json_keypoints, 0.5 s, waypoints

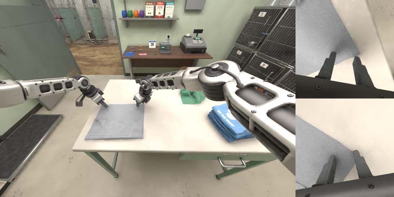R 577 48 867, 24 25 -94, 72 -69 0, 37. L 571 285 866, 21 -20 -96, 69 72 0, 37. Base. Head 0 43. Camera 123 0 1333, 73 0 -68, 0 -100 0
{"right": {"points": [549.2, 18.1, 979.4, 556.9, 67.8, 866.9, 598.1, 28.6, 866.7]}, "left": {"points": [545.6, 309.5, 980.7, 590.6, 305.6, 865.9, 551.4, 264.5, 866.0]}, "base": [0.0, 0.0, 0.000], "head": [-0.001, 0.749]}

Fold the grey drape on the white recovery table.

{"right": {"points": [549.6, 18.1, 967.6, 557.6, 67.8, 855.0, 598.9, 28.5, 855.0]}, "left": {"points": [545.3, 309.9, 969.7, 590.6, 306.1, 855.0, 551.4, 265.0, 855.0]}, "base": [-0.6, 0.0, 0.000], "head": [0.000, 0.747]}
